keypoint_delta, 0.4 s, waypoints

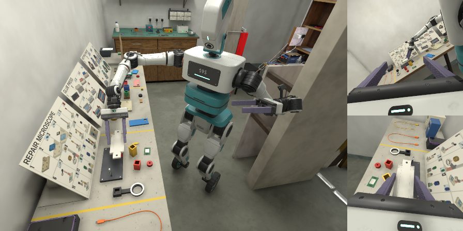R -249 659 634, 16 70 -70, -98 1 -21, 65. L 330 455 691, -100 7 -2, 1 35 93, 128. Base. Camera 1596, 3 60 80, 100 -5 0

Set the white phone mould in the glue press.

R482510440489498497508497501 L500500500 B500500500
